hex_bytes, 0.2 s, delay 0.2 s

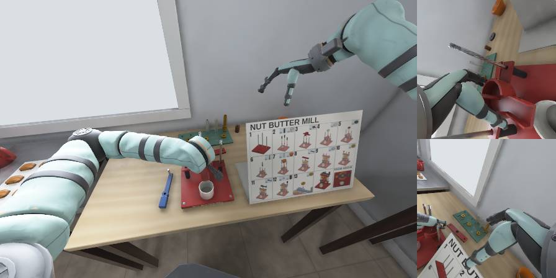R 189 190 400, -36 92 -16, -47 -3 88, 81, tips 13 -10 103, 18 89 104, 3 90 105. L -36 422 345, -25 95 16, -36 7 -93, 81, tips 13 9 103, 20 -87 105, 5 -88 106. Base. Head 14 35. Camera 1373, -2 67 74, 100 3 0

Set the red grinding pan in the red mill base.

80A80F8068008008000008008008008008008008008008007F07EE74C8016FA7F9000800800800800800800800800800800800800800800
